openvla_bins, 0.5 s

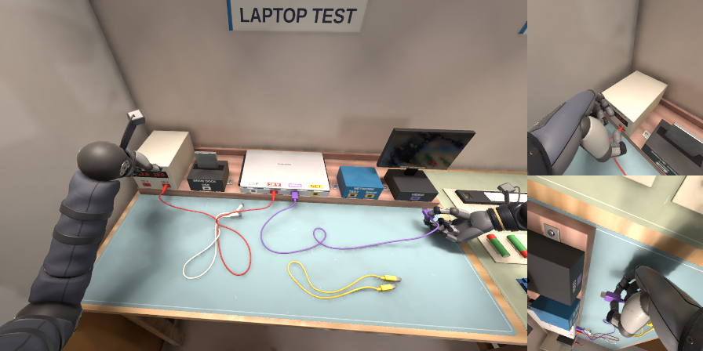R 483 122 636, -92 -19 35, 8 76 65, 1, tips 17 35 106, 18 56 108, 6 45 63, -11 43 56, -22 42 51. L -314 -27 602, 29 25 92, 86 35 -37, 16, tips 17 -26 106, 17 -69 108, 6 -44 74, -10 -40 66, -21 -39 60. Base. Camera 1406, 0 -72 -69

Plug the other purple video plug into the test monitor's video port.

129 120 147 124 134 138 1 128 128 128 128 128 128 128 128 128 128 128 128 128 128 128 128 128 128 128 128 128 43 128 128 128 128 128 128 128 128 128 128 128 128 128 128 128 128 128 128
